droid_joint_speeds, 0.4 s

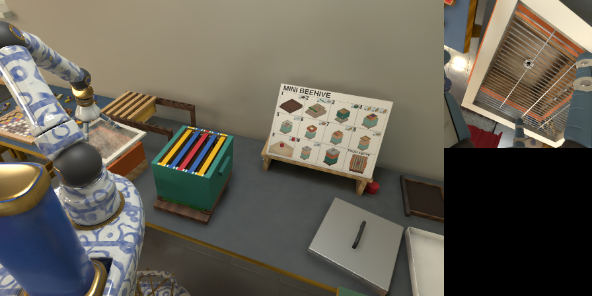R joints -53 36 -44 113 45 44 100, 474 156 204, 5 10 -99, -47 -88 -11, 142, tips 0 -105 130, 84 53 138, -83 52 139. Torso joints 584. Base. Camera -487 -352 884, 78 -2 -62, -2 -100 0

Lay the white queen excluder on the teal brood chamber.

[0.19, -0.44, -0.09, 0.21, -0.42, 0.14, -0.73, 0.00, 0.000, 0.000, 0.000, 0.008, 0.001, -0.017, -0.011, 0.004, -0.018, 0.000, 0.000, 0.000, 0.000]
